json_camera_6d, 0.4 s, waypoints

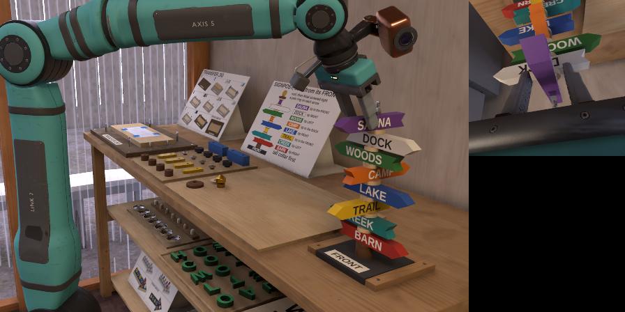R 237 -69 909, 42 77 48, -51 -24 83, 44. Camera 1288, 1 -97 -26
{"arm": {"position": [0.237, -0.069, 0.909], "rotation": [-0.754, 0.586, -0.296, -0.508, -0.236, 0.828], "gripper": 0.044}}

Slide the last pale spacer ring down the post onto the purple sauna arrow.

{"arm": {"position": [0.197, -0.128, 0.949], "rotation": [-0.735, 0.600, -0.318, -0.534, -0.223, 0.815], "gripper": 0.044}}
